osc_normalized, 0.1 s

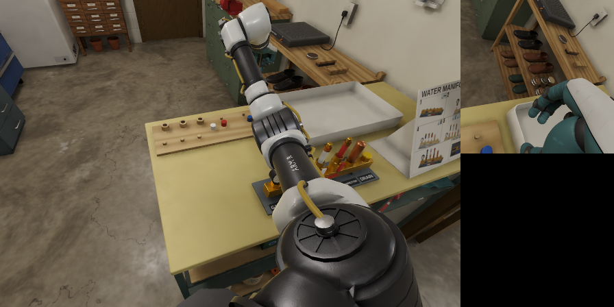R 479 -718 228, 1 -5 -100, 26 -96 5, 33, tips 15 23 124, 24 71 125, 7 71 125, -10 40 66, -21 39 59. Base. Head -50 44. Camera 77 -69 605, 41 -55 -73, -76 -64 5

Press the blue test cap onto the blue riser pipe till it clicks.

[0.000, 0.000, 0.000, 0.000, 0.000, 0.000, 0.30, 0.000, 0.000, 0.000, 0.000, 0.000, 0.000, 0.000, 0.000, 0.000, 0.000, 0.000, 0.000, 0.000, 0.000, 0.000, 0.000, 0.000, 0.000, 0.000, 0.000]
